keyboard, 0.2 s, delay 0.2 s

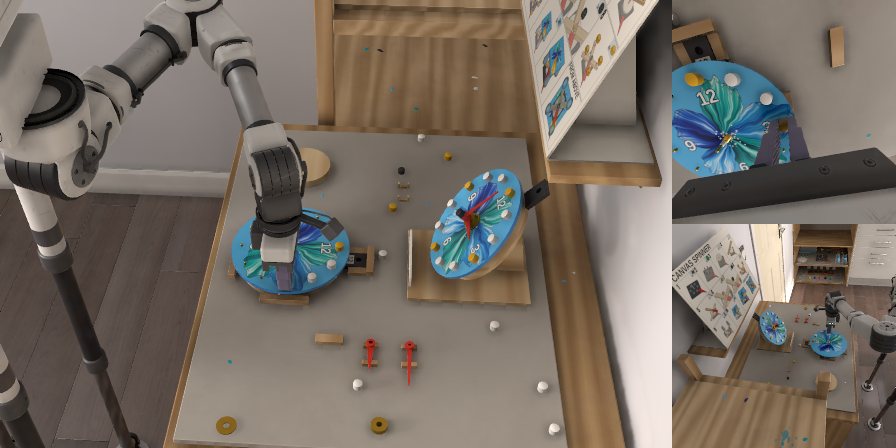R -95 1032 936, 1 100 -1, -7 -1 -100, 13. Base. Camera 1089, -1 70 72, 100 1 0

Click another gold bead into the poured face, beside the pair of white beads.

> r1 w1 x13
